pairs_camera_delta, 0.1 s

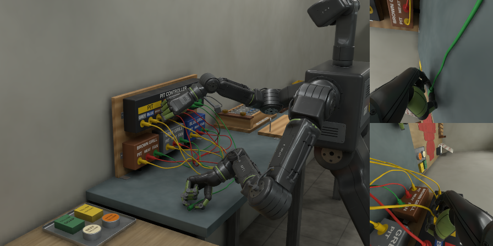R -76 -11 1672, -64 53 56, -52 24 -82, 2, tips 18 35 107, 18 59 108, 6 44 74, -10 40 66, -21 39 59. L 18 276 1388, -37 85 -38, 86 16 -48, 3, tips 17 -34 106, 18 -59 108, 7 -45 63, -10 -42 56, -22 -42 51. Base. Camera 653, 0 -96 -28

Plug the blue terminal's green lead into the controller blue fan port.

R: position x=-2 y=+0 z=+0 rotation rx=+0.0 ry=-0.1 rz=+0.0 grip=-2 thumb thumb_x=+0 thumb_y=+2 thumb_z=+0 index index_x=+1 index_y=-5 index_z=+0 middle middle_x=+0 middle_y=+0 middle_z=+0 ring ring_x=+0 ring_y=+1 ring_z=+0 little little_x=+0 little_y=+0 little_z=+0 | L: position x=+0 y=+4 z=+0 rotation rx=-0.3 ry=+0.1 rz=-0.3 grip=-3 thumb thumb_x=+1 thumb_y=-8 thumb_z=-4 index index_x=+1 index_y=+9 index_z=-4 middle middle_x=+0 middle_y=+0 middle_z=+0 ring ring_x=+0 ring_y=+0 ring_z=+0 little little_x=+1 little_y=+1 little_z=+0 | base forward=+0 left=+0 turn_left=+0.0
